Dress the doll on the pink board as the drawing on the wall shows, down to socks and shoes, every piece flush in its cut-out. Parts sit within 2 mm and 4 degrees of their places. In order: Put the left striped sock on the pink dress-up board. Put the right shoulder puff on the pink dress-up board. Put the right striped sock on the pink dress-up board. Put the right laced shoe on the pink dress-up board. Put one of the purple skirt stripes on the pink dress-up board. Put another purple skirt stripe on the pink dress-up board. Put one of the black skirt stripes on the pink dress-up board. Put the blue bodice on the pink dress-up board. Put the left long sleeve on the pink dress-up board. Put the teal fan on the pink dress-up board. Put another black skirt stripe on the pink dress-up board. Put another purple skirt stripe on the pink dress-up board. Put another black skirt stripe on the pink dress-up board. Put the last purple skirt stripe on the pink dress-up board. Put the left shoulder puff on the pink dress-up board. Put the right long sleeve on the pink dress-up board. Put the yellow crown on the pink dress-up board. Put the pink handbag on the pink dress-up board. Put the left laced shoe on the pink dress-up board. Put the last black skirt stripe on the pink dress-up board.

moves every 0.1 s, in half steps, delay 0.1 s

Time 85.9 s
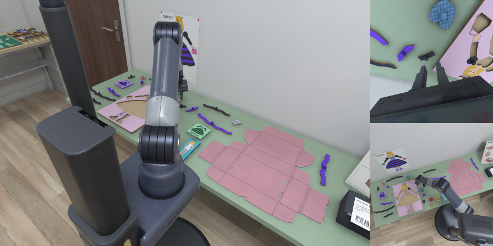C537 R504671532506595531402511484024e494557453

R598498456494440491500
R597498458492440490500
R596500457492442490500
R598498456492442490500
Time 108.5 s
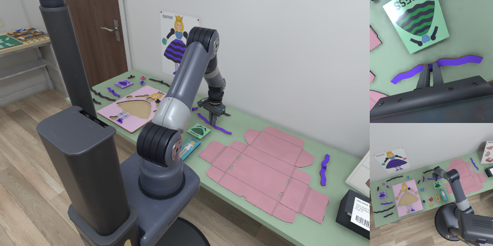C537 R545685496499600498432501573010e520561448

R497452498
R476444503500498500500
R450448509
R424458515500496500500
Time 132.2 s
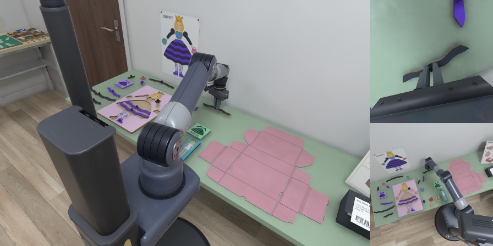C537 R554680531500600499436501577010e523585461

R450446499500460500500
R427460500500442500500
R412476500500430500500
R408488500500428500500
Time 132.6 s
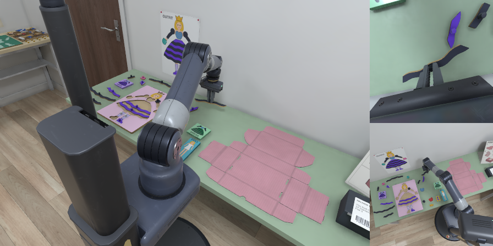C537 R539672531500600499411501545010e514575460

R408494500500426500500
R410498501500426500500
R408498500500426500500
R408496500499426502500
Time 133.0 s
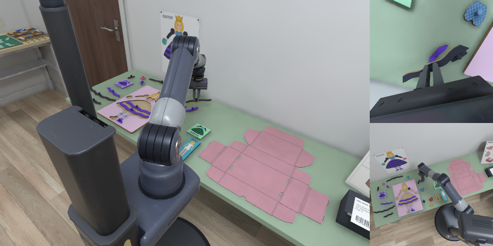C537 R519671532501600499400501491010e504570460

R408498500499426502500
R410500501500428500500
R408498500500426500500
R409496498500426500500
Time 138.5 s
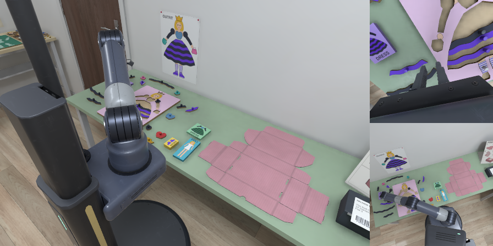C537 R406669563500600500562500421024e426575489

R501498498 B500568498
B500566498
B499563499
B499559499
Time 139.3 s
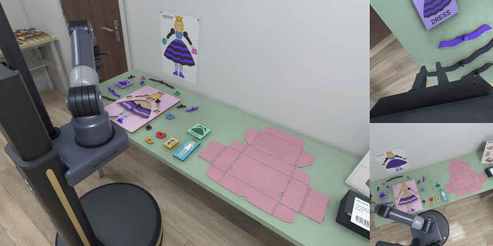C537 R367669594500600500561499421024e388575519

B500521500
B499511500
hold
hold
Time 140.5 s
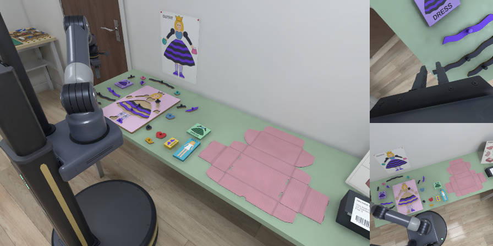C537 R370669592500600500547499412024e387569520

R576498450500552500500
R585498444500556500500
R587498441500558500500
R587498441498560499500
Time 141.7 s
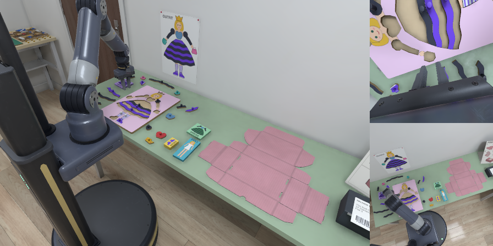C537 R426669555500600499425499434024e416545502

R587498441498558499500
R587498441500558500500
R590500440500560500500
R588500439499560497500
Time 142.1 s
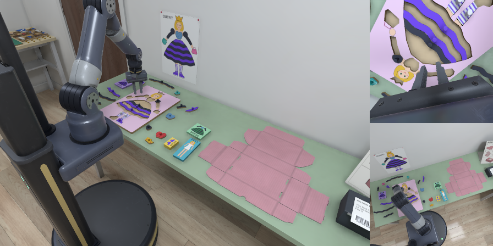C537 R445669542499600499404499473024e426542496

R588500439499560497500
R587498441500558500500
R587498441500558500500
R587500441498560499500
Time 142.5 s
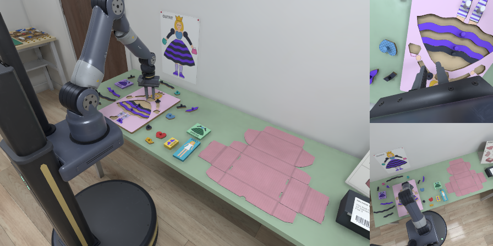C537 R463669529499600499402499518024e436541489

R586502443499558497500
R582506445499554497500
R573514451498548499500
R563522458500542500500
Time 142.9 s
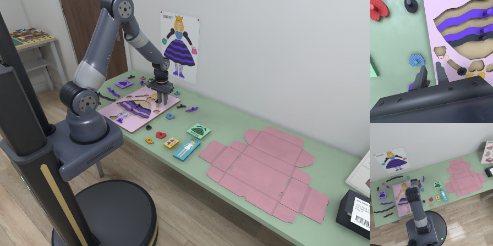C537 R481671517500600499417500557024e446543484

R545530470501532498500
R529534479499520497500
R512522489498510499500
R503508495
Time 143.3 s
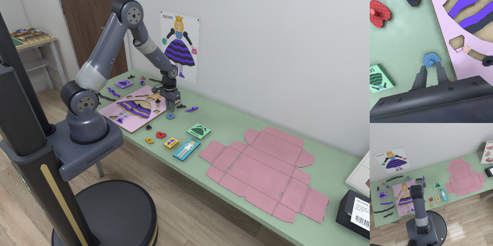C537 R488677512500600499429501570024e453548484

hold
hold
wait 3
R497500501
hold
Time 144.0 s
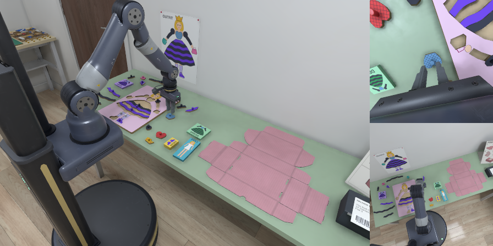C537 R488678512500600499429501570024e453548484

hold
hold
R497510498502498501500
R495524497
R495530497
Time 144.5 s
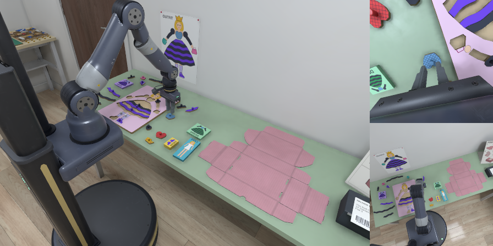C537 R487679512500600499428500569024e454549485

R498528499
R498520499
R500508500
R498502499
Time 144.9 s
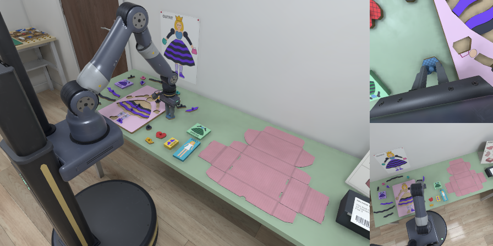C537 R487685512500600499428500569024e456552486

hold
hold
R501498498500500500476
hold
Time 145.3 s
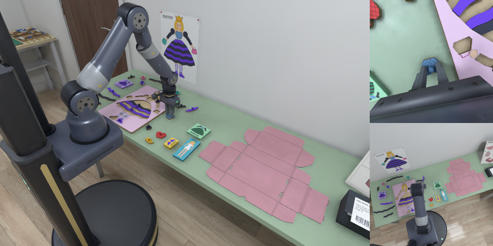C537 R487685512500600499428500569024e456552487

hold
hold
R498500499
hold
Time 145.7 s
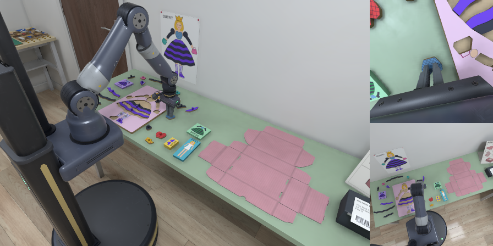C537 R487685512500600499428500569010e456552486

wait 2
R498478499
R495458504
R484450520500498500500
R468456536500496500500
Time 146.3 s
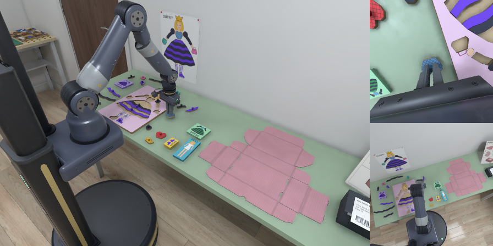C537 R486679513500600499428500569010e452548485

R454466556500496500500
R445478566502494501500
R439490574502494501500
R438496576500494500500
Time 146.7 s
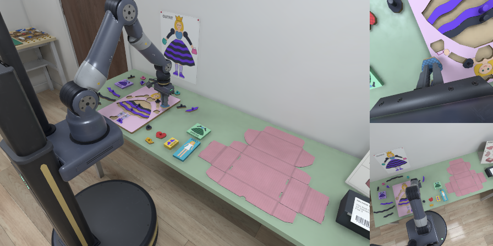C537 R476673526500600499425500566010e443546490

R439498574500494500500
R440500573502494501500
R445502566502494501500
R451506556500494500500
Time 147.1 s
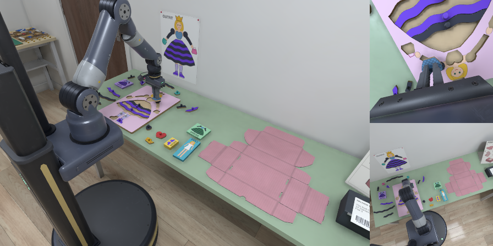C537 R463673543500600499422501563010e436548499

R461516546
R471524536502498501500
R486530517502498501500
R496528502
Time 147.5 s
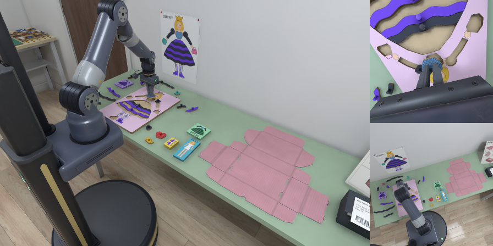C537 R456677552500600499421501561010e433553505

R501518498
hold
R499500497
hold
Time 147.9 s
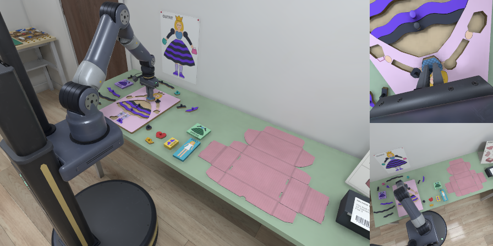C537 R455681552500600499421500561010e434554506

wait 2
R501500498
R501502498
hold
R499502497
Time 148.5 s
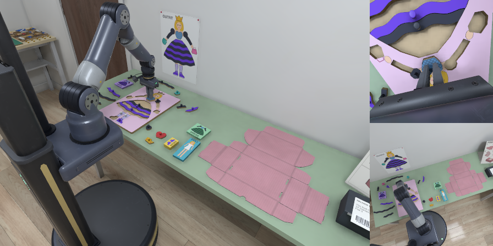C537 R455681552500600499421501561010e434555506

R499506497
R499508497
R501508498
R501508498
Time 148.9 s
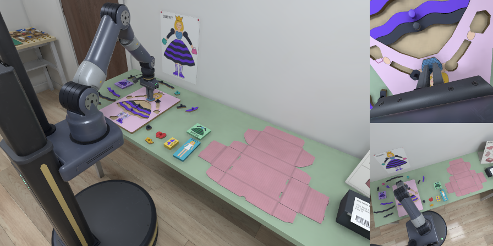C537 R455683552500600499421501561010e434556507

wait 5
R499500497
hold
hold
R499500497500500500514
hold
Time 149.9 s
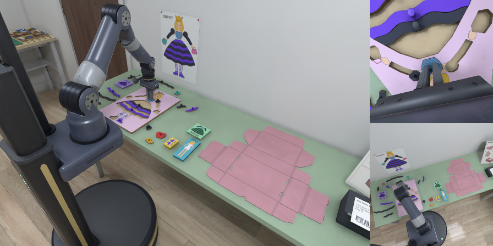C537 R456684552500600499421501561011e434556507

hold
hold
hold
hold
R502478497
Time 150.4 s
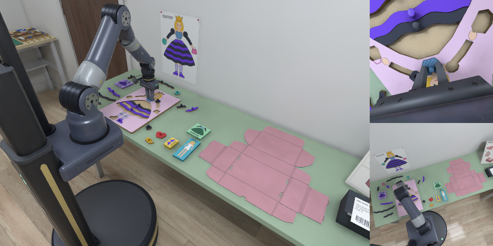C537 R455684552500600499421501561024e434556508

R508458496
R528454490500498500500
R551462482500496500500
R571472474500496500500
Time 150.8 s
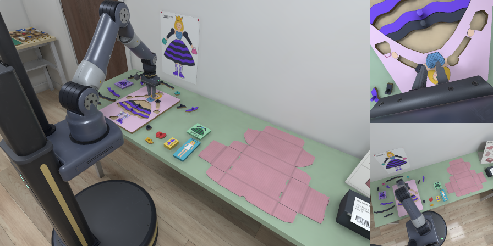C537 R461675550500600499420501560024e436552502

R584484470500494500500
R589494469501494498500
R592498469501494498500
R590498468498494499500
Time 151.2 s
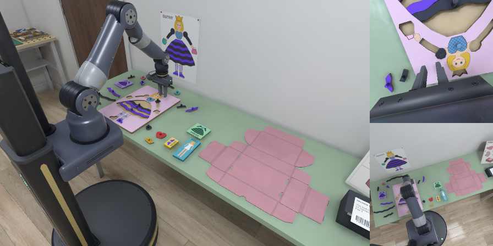C537 R480673544500600499417500556024e445553498

R588498471498494499500
R576502475
R568508476501496498500
R551516482
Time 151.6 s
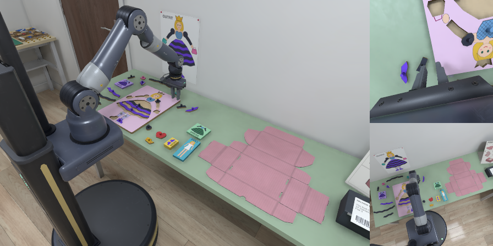C537 R498674538500600499415501553024e455557495

R536522486500498500500
R520514492
R505504496
hold
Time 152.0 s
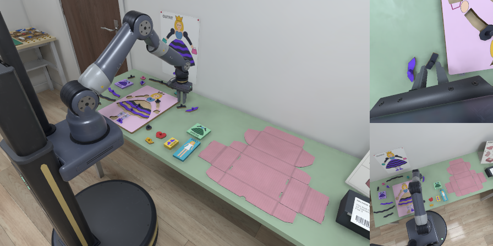C537 R503678536500600499415500552024e458560494

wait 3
R498498499
R498496499
hold
hold
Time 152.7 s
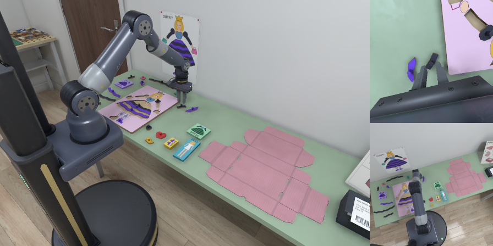C537 R503677536500600499415501552024e458560494

hold
R500512500
R500526500
R498530499
R498528499
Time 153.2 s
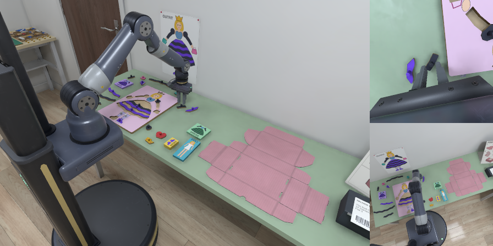C537 R503681536500600499415500552024e459563496

R499518497
R501508498
R501502498
R498500499
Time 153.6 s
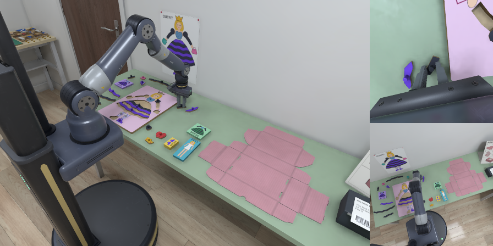C537 R503685536500600499415501552024e460565497

hold
R498498499500500500476
hold
hold
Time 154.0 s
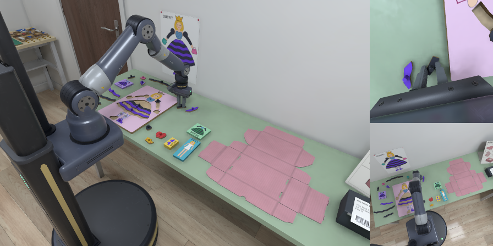C537 R503685536500600499415501552013e460565497

hold
hold
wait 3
R498476499
R492452502
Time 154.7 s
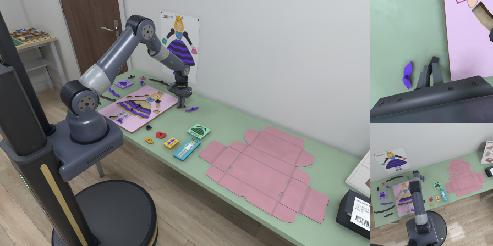C537 R503685536500600499415500552010e460564496

R470446508
R444456517500502500500
R423466527500504500500
R408478531499504502500
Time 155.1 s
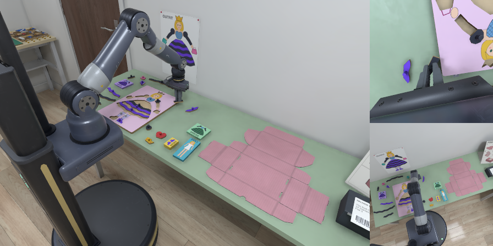C537 R494674540500600499415501553010e451555496

R401490534501504503500
R398496534502506501500
R398498534
R398498534500504500500
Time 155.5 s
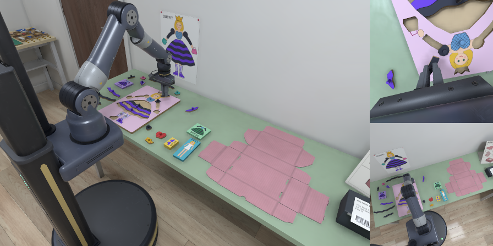C537 R473672547500600499417501556010e440551500

R398498534500504500500
R401500534502504501500
R410502532502504501500
R420506527500504500500
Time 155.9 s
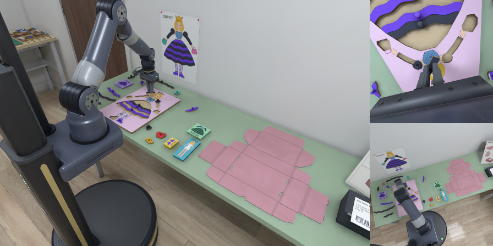C537 R451672556501600499419501559010e428550504

R435516521500504500500
R451526515
R473532508
R492534502
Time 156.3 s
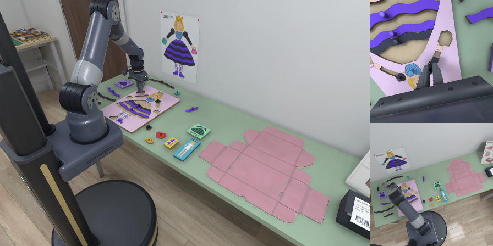C537 R438677560501600499420502560010e423554509

R501520498
R501506498
hold
hold
hold
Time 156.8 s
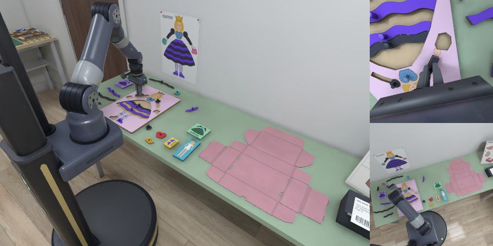C537 R438681561501600499420501560010e423555511

hold
R502498497
hold
hold
R501498498
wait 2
R499502497
R499506497
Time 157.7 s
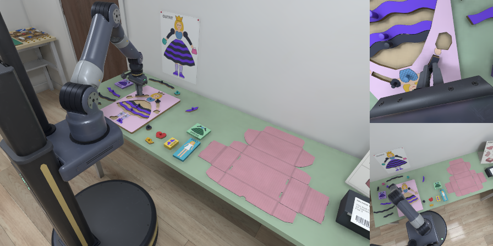C537 R438681560501600499420501560010e424555511

R501508498
R501508498
R499508497
R499508497
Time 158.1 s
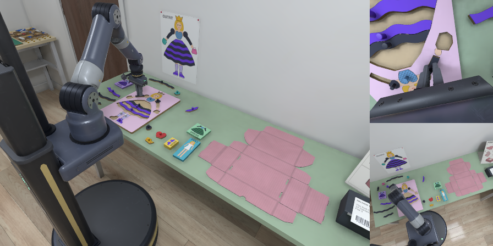C537 R438683560501600499420501560010e424557512

hold
R501500498
hold
hold
R501500498500502500514
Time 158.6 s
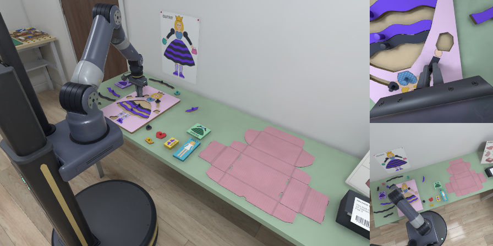C537 R438684560501600499420501560010e424557512

hold
hold
hold
hold
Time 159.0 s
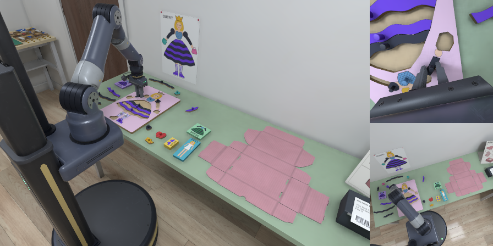C537 R438684560501600499421501561024e424557512

hold
R503476499500496500500
R509454501500488500500
R528452505500466500500
R549462510500444500500
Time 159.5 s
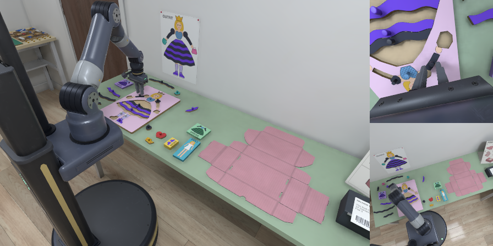C537 R441677561501600499414501551024e425554509

R559474514500432500500
R559484514500430500500
R560492515498428499500
R561498513498428499500
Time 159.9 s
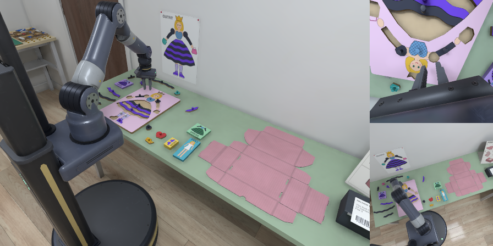C537 R454673564501600499400501501024e431555508

R561498513500428500500
R560498515500428500500
R560498515501428498500
R560500515501426498500
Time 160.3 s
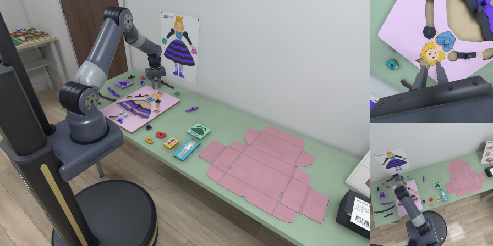C537 R467673568501600499414500449024e438560510

R560498515500428500500
R559498514498430499500
R561498513498426499500
R561498513500426500500
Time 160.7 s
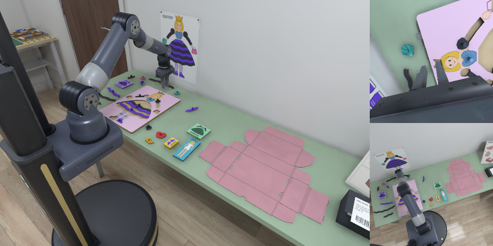C537 R481673571501600499453499412024e444567511

R560502515500428500500
R559508514500430500500
R551518511500438500500
R539522507501452498500
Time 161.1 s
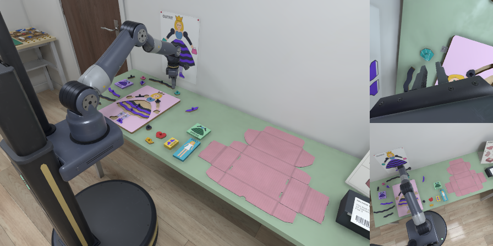C537 R493675574500600499502499400024e451577513

R521516505501474498500
hold
hold
hold
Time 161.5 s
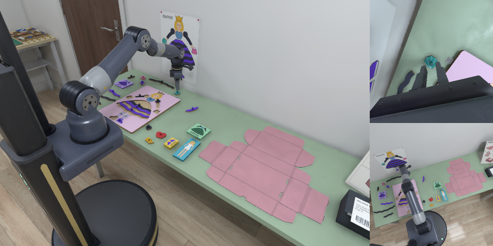C537 R496677575501600499514499401024e453580514

hold
R500512500
R500524500
R501530498
R499526497502498501500
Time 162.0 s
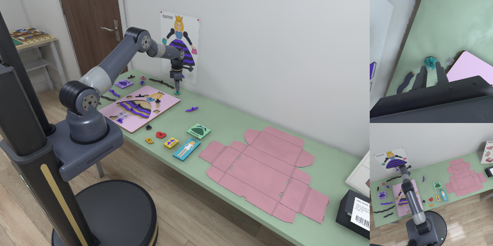C537 R496681575501600499513499401024e453582514

R499518497
R499510497500500500500
hold
hold
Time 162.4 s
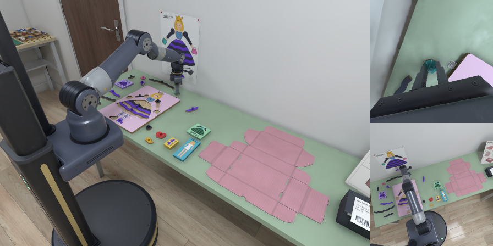C537 R496685575501600499514499401024e454584515

R500498500500500500476
hold
hold
hold
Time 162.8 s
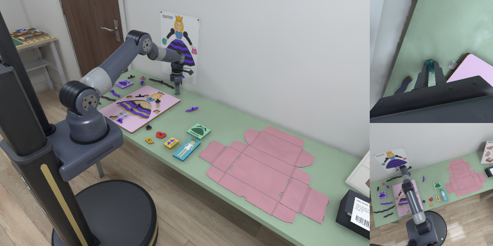C537 R496685575501600499514499401011e454584515

hold
hold
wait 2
R497476498500502500500
R493454495500508500500
